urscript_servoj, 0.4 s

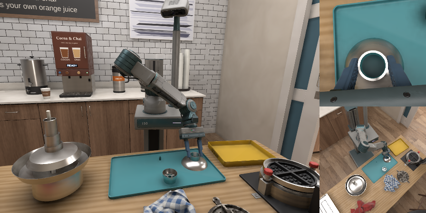R joints 28 64 63 137 53 -63 117, 477 163 849, 54 6 -84, 12 -99 0, 47. Torso joints 544. Camera 1165 -52 1254, -97 7 -25, 7 100 1
servoj([0.4853, 1.1124, 1.0994, 2.3983, 0.9179, -1.0964, 2.0351])
rq_move(147)
set_torso([0.544])

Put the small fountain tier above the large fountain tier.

servoj([0.6163, 0.9437, 1.2675, 2.4246, 1.1316, -1.0075, 1.9070])
rq_move(170)
